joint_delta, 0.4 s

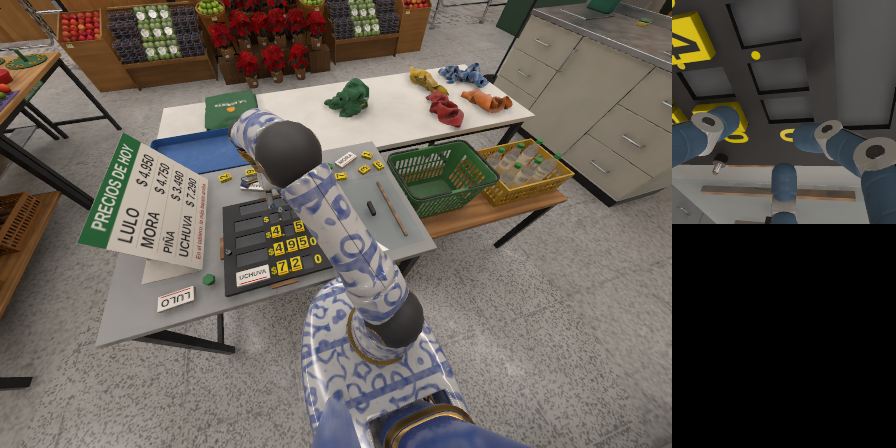R joints -29 41 -11 80 -3 75 62, 513 139 76, -20 -26 -95, 75 -66 2, 37, tips 0 -41 146, 13 8 147, -19 11 147. Torso joints 508. Base. Camera 7 130 670, 52 -17 -84, -30 -95 0

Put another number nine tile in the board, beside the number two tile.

R521454563570401370210500i501500500 B500500500
